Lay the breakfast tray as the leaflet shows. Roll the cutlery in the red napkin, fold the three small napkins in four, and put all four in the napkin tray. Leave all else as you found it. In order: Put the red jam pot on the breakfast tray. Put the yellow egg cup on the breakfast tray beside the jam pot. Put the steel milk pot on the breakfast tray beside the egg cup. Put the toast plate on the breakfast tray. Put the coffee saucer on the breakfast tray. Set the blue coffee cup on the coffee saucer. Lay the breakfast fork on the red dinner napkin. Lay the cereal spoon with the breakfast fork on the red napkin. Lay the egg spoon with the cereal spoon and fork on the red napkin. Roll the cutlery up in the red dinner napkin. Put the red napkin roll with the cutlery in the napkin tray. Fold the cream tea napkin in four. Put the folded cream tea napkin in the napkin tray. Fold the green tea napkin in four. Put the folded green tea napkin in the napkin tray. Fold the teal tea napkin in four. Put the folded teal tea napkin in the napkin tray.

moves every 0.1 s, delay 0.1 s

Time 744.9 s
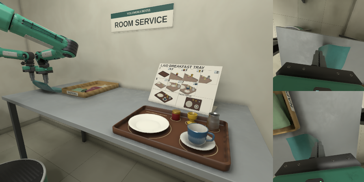C514 R313558538500600500448500414002e392491489 L266558569500600500552500585002e174490572

R497497492 L497497492
hold
hold
L500499499
hold
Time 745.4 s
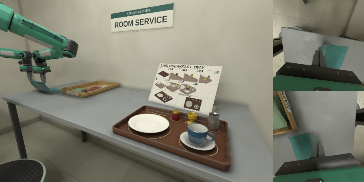C514 R312557536500600500448500414002e392491489 L265558567500600500552500585002e173490572

hold
hold
hold
R504500505 L504500505
R508501511499500501500 L508501511499500501500
R510501515 L510501514
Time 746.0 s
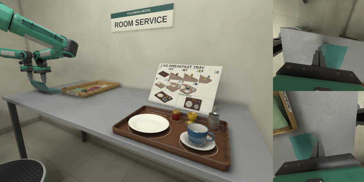C514 R313558538500600500448499414002e392491489 L266558569500600499552501585002e174490572

R511501516499501501500 L510501515499500501500
R510501515498500501500 L509501515499500501500
R510501514498500501500 L509502514498500501500
R509502513497500502500 L508503513497500502500
R509503513497500502500 L508503513496500503500
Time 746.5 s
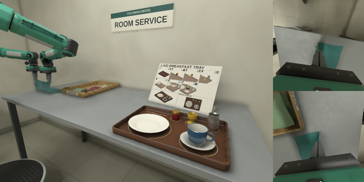C514 R318559547497600495448495415002e392490490 L271560577497600495552506585002e181492575

R509504512496500502500 L508504512496500503500
R508505512496500503500 L508504512496500502500
R507506510495500503500 L507505511496500503500
R507507510495500503500 L507506510495500503500
R508507510495500503500 L507508509495500503500
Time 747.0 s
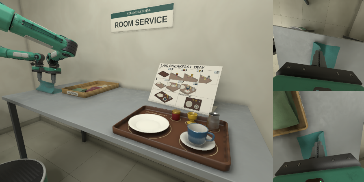C514 R322562553492599487449485416002e389491492 L275563584492599487551515584002e188494577

R507507510495500503500 L506508509495500503500e518502505
R506508509495500503500 L506508509495500503500
R506509508496500503500 L506507509496500503500
R507509508496500503500 L505508508496500503500
R506508508496500502500 L505508507496500503500
